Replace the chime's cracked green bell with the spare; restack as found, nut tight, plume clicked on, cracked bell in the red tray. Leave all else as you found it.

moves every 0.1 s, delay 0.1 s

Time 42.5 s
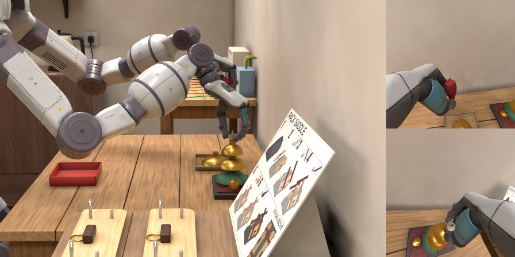C513 R531605691500600502577501437023t521534653i534576655m509578655e421597648 L527588769509591460402500478000t522456652i524426654m509444578e399581831

R499500500498468500500t501510498i499496498m500495497e493497464
R499500499499450500500t501515497i499492498m499493497
R499500499500443500500i499493498
R499500499501443500500
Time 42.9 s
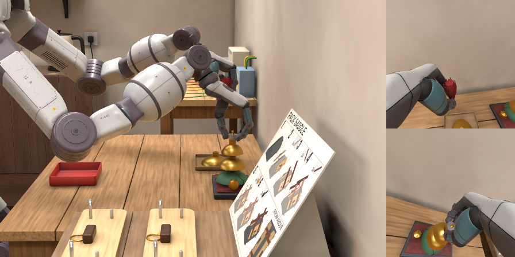C513 R531605692500600499598500482020t523536653i534575655m509577654e419595637 L526588768509591460402500478000t522456652i524426654m509444578e399580831

R499500499502445500500m500493497
R500500499502447500500t499513497i499493498
R500500498502449501500
R500500498502450501500
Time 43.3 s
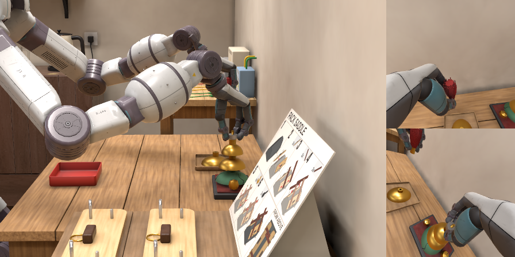C513 R530605692500600499577501564019t522537653i534575655m509578655e421586618 L526588768509591461402500478000t522456652i524426654m509444578e399580831

R501501499501450501500
R501501500501449500500e531460496
R501501499501449501500e536454502
R502501498501449501500
